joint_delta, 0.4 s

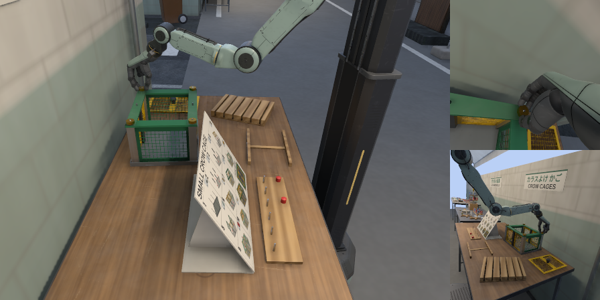R joints 24 31 75 -2 -69 3, 730 -270 195, 0 1 -100, 89 -45 -1, 17, tips 13 36 148, 32 70 150, 8 75 150, -13 50 70. Torso joints 744. Base. Camera 560 1072 737, -13 -83 -55, -99 13 3

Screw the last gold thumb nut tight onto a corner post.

R465502497372476704484t513524492i497489496m499488495r500501497 B500500500
